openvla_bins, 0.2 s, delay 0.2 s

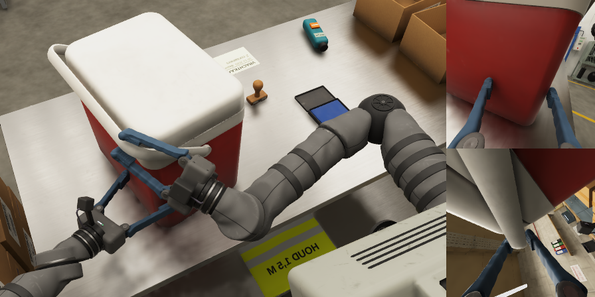R -176 -6 773, -86 -51 5, -44 80 41, 24. L -173 98 986, 57 -52 64, 81 46 -36, 124. Camera 1822, 0 -63 -78

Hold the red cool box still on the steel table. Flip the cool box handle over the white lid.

148 106 126 102 103 147 45 128 128 128 128 128 128 255
